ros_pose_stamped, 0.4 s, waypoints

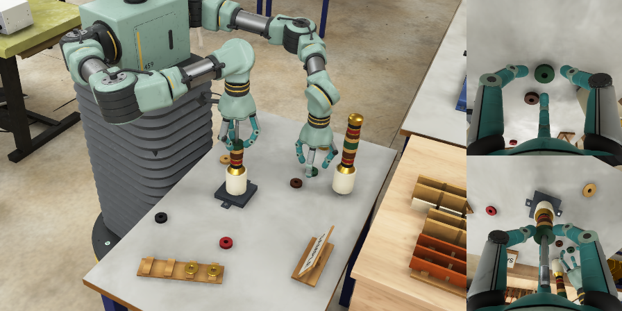R 489 -94 181, 0 0 -100, 0 100 0, 32, tips 0 -23 146, 21 12 146, -21 12 146. L 601 122 30, 0 0 -100, 65 76 0, 60, tips 0 38 147, 32 -19 146, -33 -19 146. Base. Camera 1112 -852 888, -51 61 -61, 76 65 1
right_pose: {position: {x: 0.4885, y: -0.0935, z: 0.1809}, orientation: {x: 0.000, y: -1.000, z: -0.001, w: 0.000}}
right_gripper: {position: 0.0318}
right_thumb: {thumb_x: 0.0000, thumb_y: -0.0234, thumb_z: 0.1458}
right_index: {index_x: 0.0210, index_y: 0.0117, index_z: 0.1457}
right_middle: {middle_x: -0.0211, middle_y: 0.0119, middle_z: 0.1456}
left_pose: {position: {x: 0.6010, y: 0.1217, z: 0.0299}, orientation: {x: 0.343, y: 0.939, z: -0.002, w: 0.001}}
left_gripper: {position: 0.0596}
left_thumb: {thumb_x: 0.0000, thumb_y: 0.0378, thumb_z: 0.1465}
left_index: {index_x: 0.0324, index_y: -0.0189, index_z: 0.1461}
left_middle: {middle_x: -0.0329, middle_y: -0.0190, middle_z: 0.1462}
base: {forward: 0.0000, left: 0.0000, turn_left: 0.000}

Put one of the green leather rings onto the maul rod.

right_pose: {position: {x: 0.4884, y: -0.0938, z: 0.2008}, orientation: {x: 0.000, y: -1.000, z: 0.000, w: 0.000}}
right_gripper: {position: 0.0366}
right_thumb: {thumb_x: 0.0000, thumb_y: -0.0271, thumb_z: 0.1461}
right_index: {index_x: 0.0235, index_y: 0.0133, index_z: 0.1459}
right_middle: {middle_x: -0.0237, middle_y: 0.0132, middle_z: 0.1458}
left_pose: {position: {x: 0.6023, y: 0.1239, z: 0.0158}, orientation: {x: 0.343, y: 0.939, z: -0.002, w: 0.001}}
left_gripper: {position: 0.0493}
left_thumb: {thumb_x: 0.0000, thumb_y: 0.0328, thumb_z: 0.1465}
left_index: {index_x: 0.0281, index_y: -0.0157, index_z: 0.1461}
left_middle: {middle_x: -0.0277, middle_y: -0.0158, middle_z: 0.1462}
